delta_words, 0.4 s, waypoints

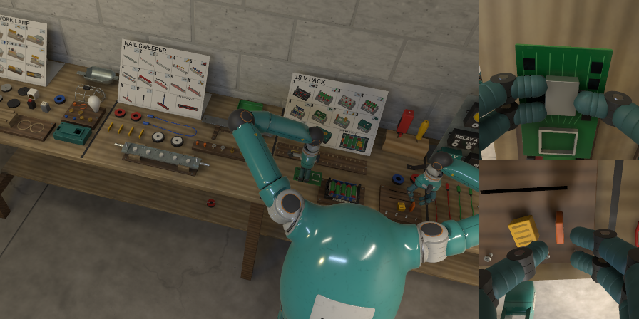R 790 1392 1014, 0 100 0, 97 0 -23, 18, tips 0 -18 146, 12 17 147, -12 17 147. L 346 1401 1120, 0 100 0, 23 0 97, 19, tips 0 20 129, 12 -16 130, -12 -16 130. Base. Camera 1485, 5 76 65, 100 -6 0

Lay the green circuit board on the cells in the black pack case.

R right 1 tipaway 0t500500500i500500500m500500500 L right 110 down 1 near 26 tipaway 0 close 15t500493497i500506498m500506498 B500500500
